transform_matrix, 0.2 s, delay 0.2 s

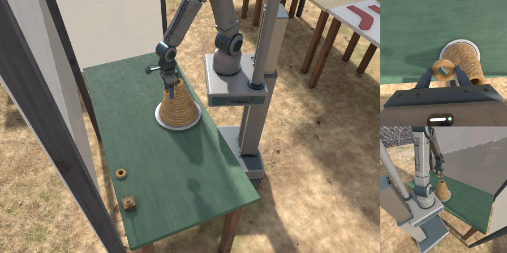R 363 252 266, 0 1 -100, 35 -94 -1, 58. Base. Camera 293 1309 1207, -2 -66 -75, -100 3 0
matrix: 0.938 0.348 -0.003 0.363 0.348 -0.938 0.012 0.252 0.002 -0.012 -1.000 0.266; gripper: 0.058
base: 0.000 0.000 0.000

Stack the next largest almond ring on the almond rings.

matrix: 0.939 0.344 -0.008 0.338 0.344 -0.939 0.001 0.164 -0.007 -0.004 -1.000 0.282; gripper: 0.055
